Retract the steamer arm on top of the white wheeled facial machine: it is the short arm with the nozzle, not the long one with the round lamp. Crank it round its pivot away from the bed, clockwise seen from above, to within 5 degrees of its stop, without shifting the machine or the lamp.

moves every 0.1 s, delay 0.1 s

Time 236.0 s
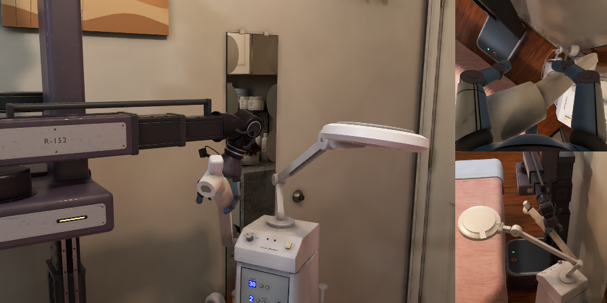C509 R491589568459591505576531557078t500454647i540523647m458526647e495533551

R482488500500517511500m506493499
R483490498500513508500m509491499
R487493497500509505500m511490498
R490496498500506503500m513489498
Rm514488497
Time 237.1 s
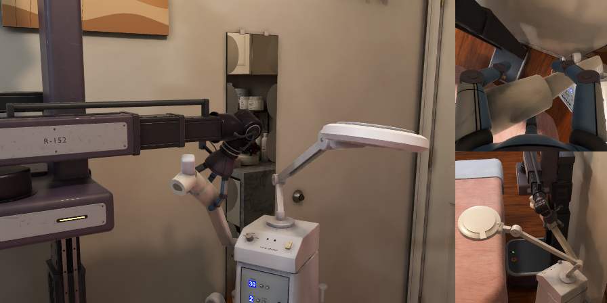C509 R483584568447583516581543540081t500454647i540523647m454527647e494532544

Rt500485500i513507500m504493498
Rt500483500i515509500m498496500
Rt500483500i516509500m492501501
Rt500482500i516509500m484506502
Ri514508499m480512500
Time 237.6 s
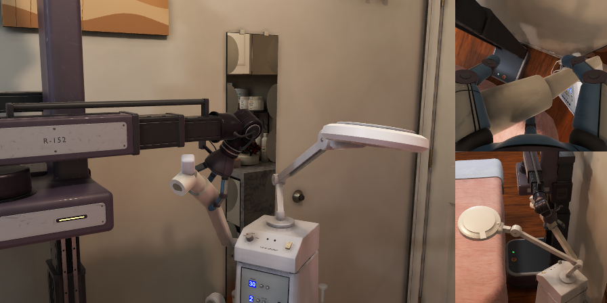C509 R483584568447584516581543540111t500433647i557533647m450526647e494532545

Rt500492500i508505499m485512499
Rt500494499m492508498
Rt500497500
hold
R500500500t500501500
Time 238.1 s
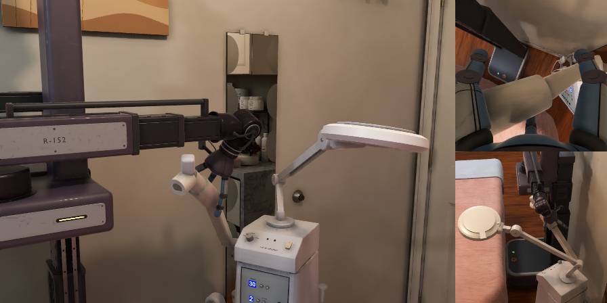C509 R483584568448584516581543540142t500417647i571541646m429540647e494532545

R500500501
R503501506503501498500
R506502513505504496500
R511504523509507493500
R515504530512509490500
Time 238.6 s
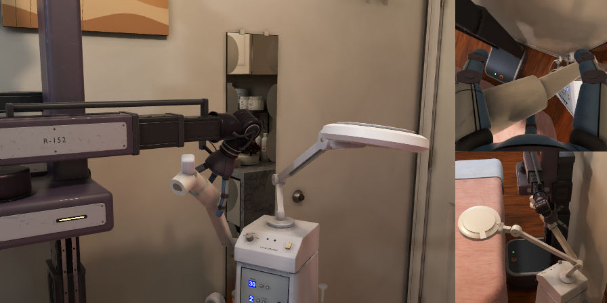C509 R485585570451585519583539539142t500418647i571541646m429540647e494532545

R518502535514511488500
R521500536515511487500
R522497536515512487500
R523495535515512487500
R524493533515512487500
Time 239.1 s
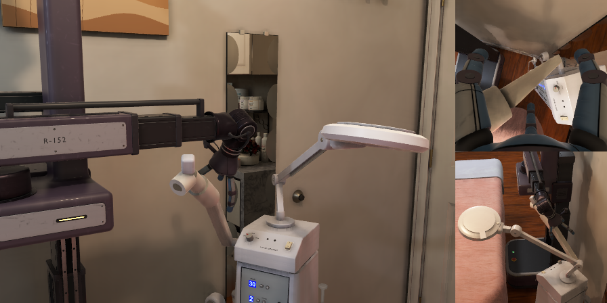C509 R493585585469585542593518532142t500418647i571541646m429540647e491532546

R524490531515511487500
R521490525513510489500
R516491519510508491500
R510494512
hold
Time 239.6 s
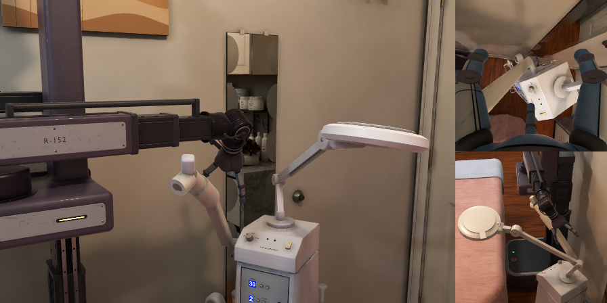C509 R502581597489580559598499520142t500418647i571541646m429540647e488532546

R502498502502501499500
hold
hold
hold
hold
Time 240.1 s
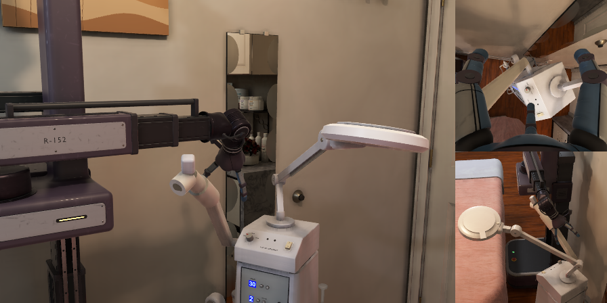C509 R503581598491578561598497518142t500418647i571541646m429540647e488532546

hold
hold
hold
hold
hold
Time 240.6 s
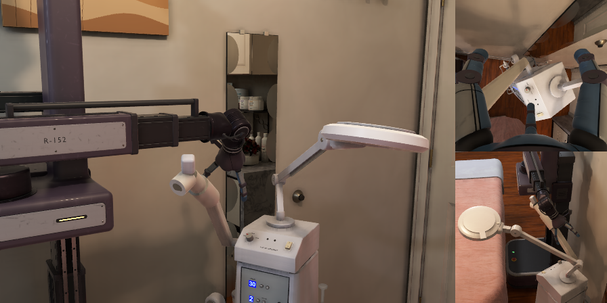C509 R503581598491578561598497518142t500418647i571541646m429540647e488532546

hold
hold
hold
hold
hold
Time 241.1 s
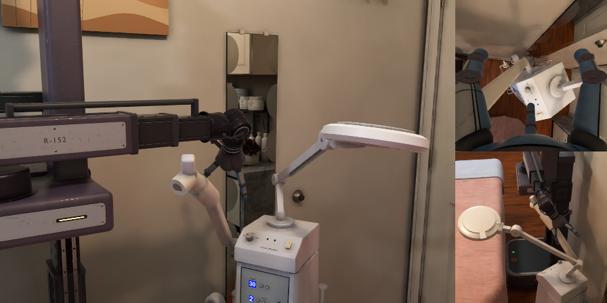C509 R503581598491578561598497518142t500418647i571541646m429540647e488532546

done
